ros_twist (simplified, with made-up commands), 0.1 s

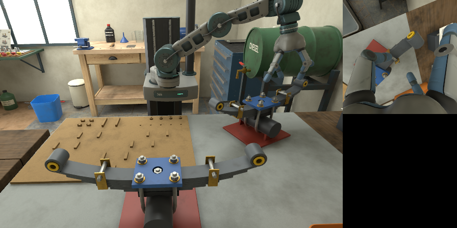R 418 515 229, 16 19 -97, 89 40 22, 61, tips 0 -40 157, 124 0 138, 0 40 157, -124 0 138. Base. Camera 1216 36 487, -89 1 -46, 2 100 -2

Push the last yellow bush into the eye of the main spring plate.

twist: {linear: {x: -0.083, y: 0.167, z: -0.003}, angular: {x: 0.16, y: -0.19, z: -0.01}}
gripper: {position: 0.061}
thumb: {thumb_x: 0.000, thumb_y: 0.000, thumb_z: 0.000}
index: {index_x: 0.000, index_y: 0.000, index_z: 0.000}
middle: {middle_x: 0.000, middle_y: 0.000, middle_z: 0.000}
ring: {ring_x: 0.000, ring_y: 0.000, ring_z: 0.000}
cmd_vel: {linear: {x: 0.000, y: 0.000}, angular: {z: 0.00}}
